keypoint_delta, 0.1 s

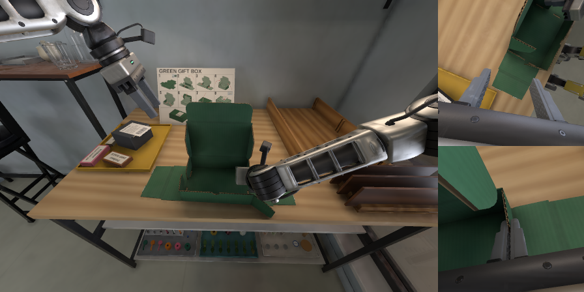R 107 402 334, 3 70 71, 100 0 -5, 2. L -178 174 372, 35 93 8, 19 1 -98, 60. Base. Head 0 40. Camera 449, 0 64 77, 100 0 0

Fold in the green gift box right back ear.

R501504503503503495494503496 L518491528492498484517500487 B500500500 E501500
